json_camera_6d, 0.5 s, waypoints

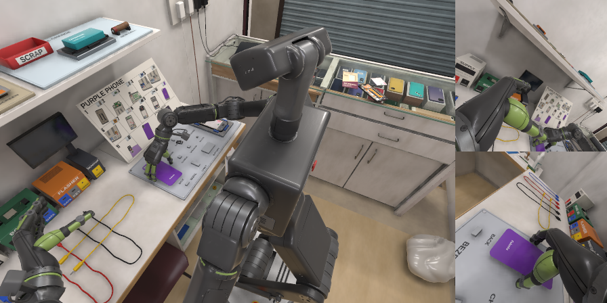R -271 76 950, 0 67 74, -55 62 -56, 88, tips 15 -5 124, 24 98 125, 6 98 125, -10 41 66, -22 39 60. L -365 129 513, 19 -61 77, 97 22 -7, 96, tips 15 12 123, 21 -106 124, 4 -106 125, -13 -107 122, -28 -104 102. Base. Camera 773, -1 -66 -75
{"right": {"position": [-0.271, 0.076, 0.950], "rotation": [0.837, 0.402, -0.372, -0.547, 0.620, -0.562], "gripper": 0.088, "thumb": [0.015, -0.005, 0.124], "index": [0.024, 0.098, 0.125], "middle": [0.006, 0.098, 0.125], "ring": [-0.010, 0.041, 0.066], "little": [-0.022, 0.039, 0.060]}, "left": {"position": [-0.365, 0.129, 0.513], "rotation": [0.129, -0.763, -0.634, 0.973, 0.221, -0.068], "gripper": 0.096, "thumb": [0.015, 0.012, 0.123], "index": [0.021, -0.106, 0.124], "middle": [0.004, -0.106, 0.125], "ring": [-0.013, -0.107, 0.122], "little": [-0.028, -0.104, 0.102]}, "base": [0.000, 0.000, 0.000]}

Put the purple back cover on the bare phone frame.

{"right": {"position": [-0.271, 0.076, 0.950], "rotation": [0.837, 0.402, -0.372, -0.547, 0.620, -0.562], "gripper": 0.072, "thumb": [0.015, 0.003, 0.124], "index": [0.024, 0.090, 0.125], "middle": [0.006, 0.091, 0.125], "ring": [-0.010, 0.041, 0.066], "little": [-0.022, 0.040, 0.060]}, "left": {"position": [-0.365, 0.129, 0.513], "rotation": [0.130, -0.763, -0.633, 0.973, 0.221, -0.067], "gripper": 0.096, "thumb": [0.015, 0.012, 0.123], "index": [0.021, -0.106, 0.124], "middle": [0.004, -0.106, 0.125], "ring": [-0.013, -0.107, 0.122], "little": [-0.028, -0.104, 0.102]}, "base": [0.000, 0.000, 0.000]}
